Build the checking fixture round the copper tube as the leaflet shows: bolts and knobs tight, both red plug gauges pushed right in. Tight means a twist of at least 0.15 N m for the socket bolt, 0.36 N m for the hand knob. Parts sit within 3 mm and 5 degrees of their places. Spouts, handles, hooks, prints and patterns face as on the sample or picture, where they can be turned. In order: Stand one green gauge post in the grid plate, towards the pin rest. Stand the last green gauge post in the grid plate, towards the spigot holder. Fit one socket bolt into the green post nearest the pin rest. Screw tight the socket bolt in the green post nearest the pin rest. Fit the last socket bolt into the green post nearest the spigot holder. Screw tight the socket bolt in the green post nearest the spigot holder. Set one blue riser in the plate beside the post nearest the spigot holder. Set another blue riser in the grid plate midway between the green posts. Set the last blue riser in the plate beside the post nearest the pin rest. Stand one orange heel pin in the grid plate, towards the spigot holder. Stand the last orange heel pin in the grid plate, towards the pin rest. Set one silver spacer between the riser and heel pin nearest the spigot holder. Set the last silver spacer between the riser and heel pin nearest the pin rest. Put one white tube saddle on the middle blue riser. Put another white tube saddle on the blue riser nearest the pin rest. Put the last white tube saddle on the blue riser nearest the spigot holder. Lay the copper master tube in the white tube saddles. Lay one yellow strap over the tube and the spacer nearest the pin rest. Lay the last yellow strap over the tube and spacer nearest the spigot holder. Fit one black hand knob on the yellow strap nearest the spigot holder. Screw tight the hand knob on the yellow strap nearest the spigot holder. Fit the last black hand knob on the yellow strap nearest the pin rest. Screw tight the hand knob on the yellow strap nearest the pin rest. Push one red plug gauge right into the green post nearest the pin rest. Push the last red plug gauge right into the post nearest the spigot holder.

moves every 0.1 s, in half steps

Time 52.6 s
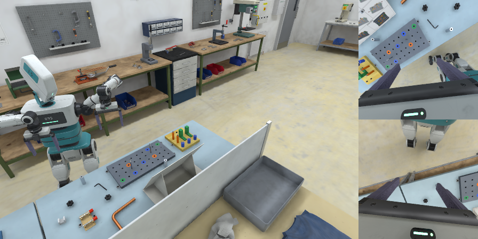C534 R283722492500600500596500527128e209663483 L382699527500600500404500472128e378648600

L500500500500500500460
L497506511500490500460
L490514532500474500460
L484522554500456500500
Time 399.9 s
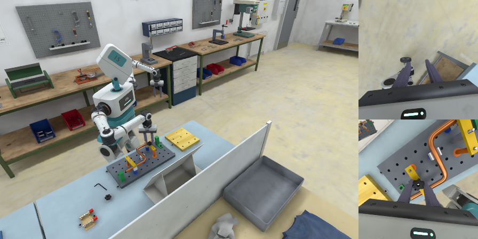C534 R438759550500600500401500512036e386695496 L441743720500600500599500485050e372661746

R501500498500536500500
hold
hold
R501500498500500500510
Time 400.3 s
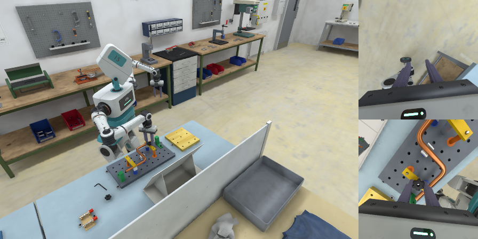C534 R438759550500600500404500527036e386695496 L441743720500600500599500485050e372661746

hold
hold
R499500498500498500500
R498500501500488500500
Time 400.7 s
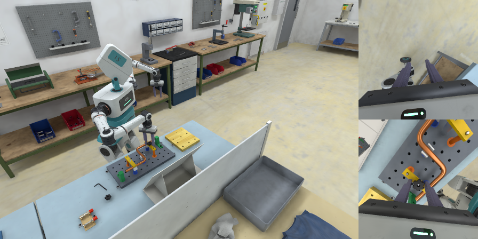C534 R438759550500600500404500526046e386695496 L441743719500600500599500485050e372661746

R500500500500446500500
R500502500500404500500
R500502500500388500500
R500500500500386500500e502496501
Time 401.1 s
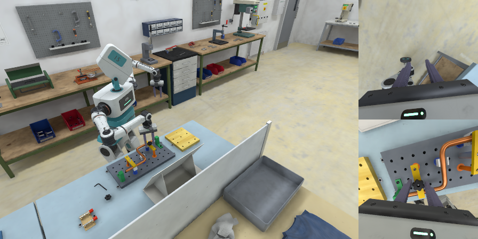C534 R438759550500600500405500468046e386696496 L441743720500600500599500485050e372661746

R500500500498384501500
R500500500500384500500
R500500500500386500500
R500500500500386500500
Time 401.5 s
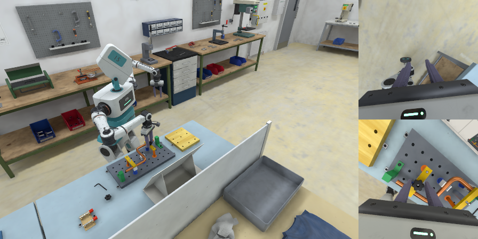C534 R438759550500600500473500404046e386695496 L441743720500600500599500485050e372661746

R501500502500384500500e502494499
R500500500500384500500
R500498500500386500500
R500500500500386500500
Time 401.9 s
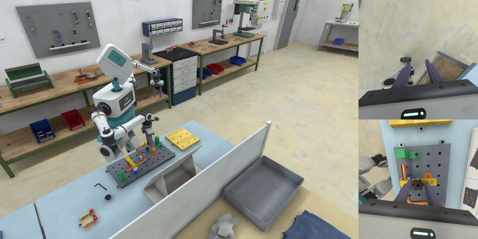C534 R438759550500600500557500418046e386695496 L441743720500600500599500485050e372661746

R500500500500384500500
R500500500500384500500
R500500500500386500500
R500500500498386501500e499494498
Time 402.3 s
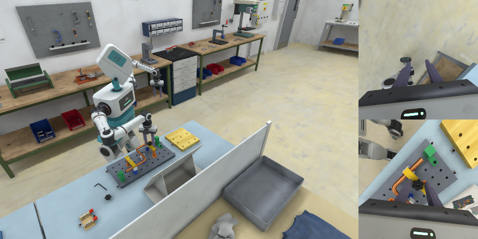C534 R438759550500600500600500491046e386696496 L441743720500600500599500485050e372661746

R500500500498386501500
R500500500501384502500
R500500500501384502500
R500500500500386500500
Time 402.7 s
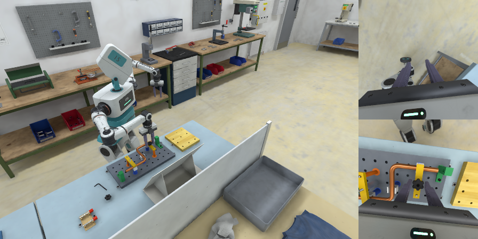C534 R438759550500600500578500562046e386696496 L441743720500600500599500485050e372661746

R500500500500386500500
R500500500500384500500e500498500
R500500500500384500500
R500500500500396500460
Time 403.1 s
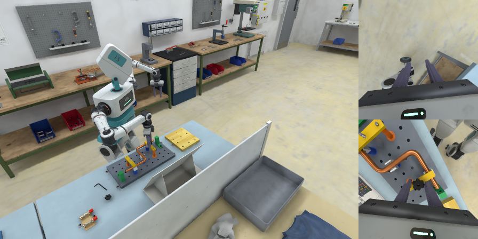C534 R438759550500600500493500600046e386696496 L441743720500600500599500485050e372661746

R500500500500438500460
R500500500498480501460
hold
hold
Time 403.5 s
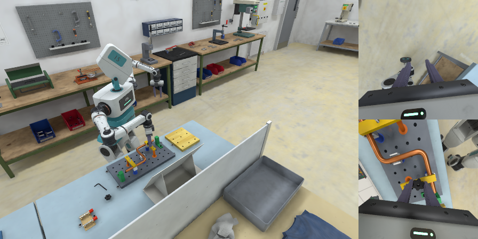C534 R438759550500600500475500597036e386696496 L441743720500600500599500485050e372661746

R500500500500500500464
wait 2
R500500500500548500500
R500500500500594500500e497496497
R500500500499610498500
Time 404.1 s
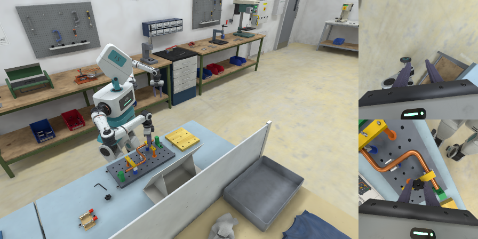C534 R438759550500600500510500600036e386696496 L441743719500600500599500485050e372661746

R500500500499612498500
R500500500499612498500
R500500500499612498500
R500500500499612498500e500494500
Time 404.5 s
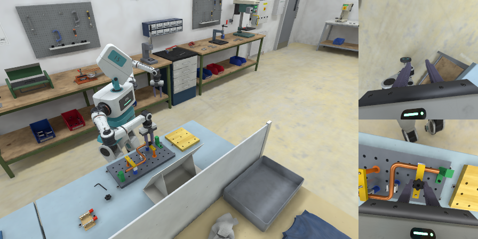C534 R438759550499600500581500559036e386696496 L441743719500600500599500485050e372661746

R500500500499612498500
R501502502499612498500
R501502502499612498500
R502502501499612498500
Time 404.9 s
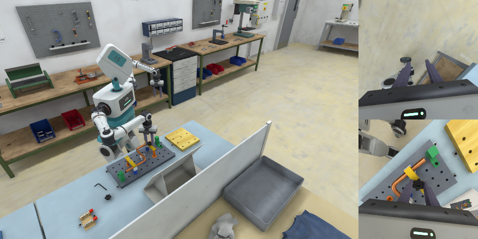C534 R438759550500600500598500478036e386696496 L441743719500600500599500485050e372661746

R502502501499612498500e500498500
R502502501498612499500
R502502501498612499500
R502502501498612501500
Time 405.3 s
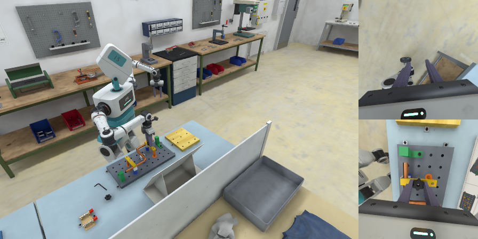C534 R437759550500600500548500412036e386696496 L441743719500600500599500485050e372661746

R502502499498612501500e504492501
R502502499498612501500
R504502499498614501500
R504502499500614500500
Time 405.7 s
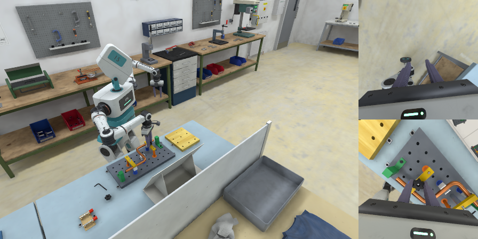C534 R437759550500600500476500403036e386695496 L441743720500600500599500485050e372661746

R504502499500612500500
R504502499500612500500
R502502499500608500500
R501502498500584500500
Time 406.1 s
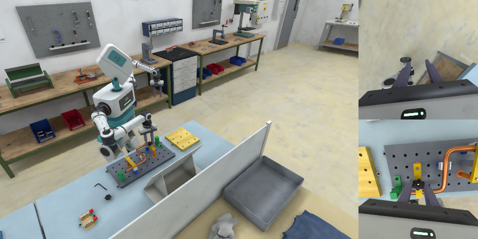C534 R437759550500600500412500453036e386696496 L441743720500600500599500485050e372661746

R501502498500556500500
R501502498500530500500e499492498
R501502498500514500500
hold
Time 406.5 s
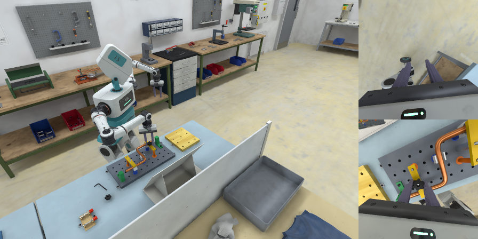C534 R438759550500600500401500483036e386695496 L441743720500600500599500485050e372661746

hold
hold
R501502498500508500510
hold
hold
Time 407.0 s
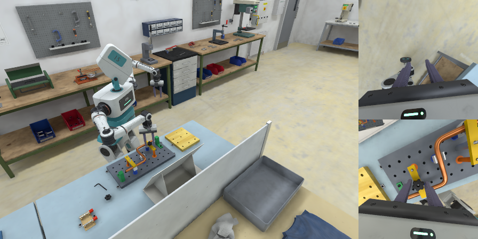C534 R438759550500600500401500486046e386695496 L441743720500600500599500485050e372661746

R500500500
hold
hold
hold
R500476500500498500500
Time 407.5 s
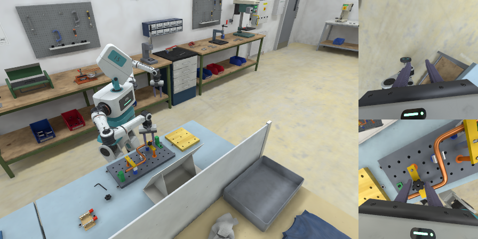C534 R438759550500600500401500487046e386695496 L441743720500600500599500485050e372661746

R496454493500494500515
R480444468500474500500
R464446440500450500500
R451466418500434500500
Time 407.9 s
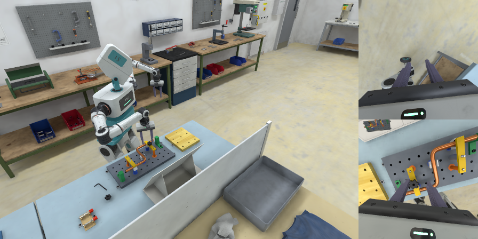C534 R434748543501600500405501468061e379691492 L441743720500600500599500485050e372661746

R447488409498426501500
R446504407499422502500
R446510407499422502500
R446514407500424500500
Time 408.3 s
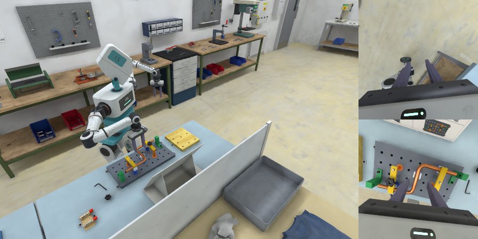C534 R422747523500600500438500422061e357693486 L441743720500600500599500485050e372661746

R447516409500424500500
R447514409498422501500
R446514407498422501500
R446514407498422501500
